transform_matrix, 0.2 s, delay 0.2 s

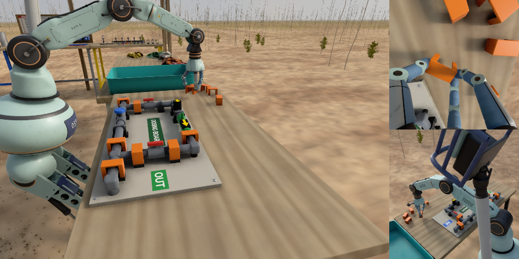R 632 127 876, 1 1 -100, 78 -62 0, 30, tips 0 -57 146, 5 3 146, -5 3 146. Base. Camera 373 -1011 1197, 20 88 -43, 98 -22 -1
matrix: 0.621 0.784 0.009 0.632 0.784 -0.621 0.006 0.127 0.010 0.004 -1.000 0.876; gripper: 0.030; thumb: 0.000 -0.057 0.146; index: 0.005 0.003 0.146; middle: -0.005 0.003 0.146
base: 0.000 0.000 0.000

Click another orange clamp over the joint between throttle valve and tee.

matrix: 0.514 0.858 0.007 0.570 0.858 -0.514 0.004 0.082 0.007 0.004 -1.000 0.938; gripper: 0.046; thumb: 0.000 -0.010 0.133; index: -0.036 -0.021 0.098; middle: 0.036 -0.021 0.097
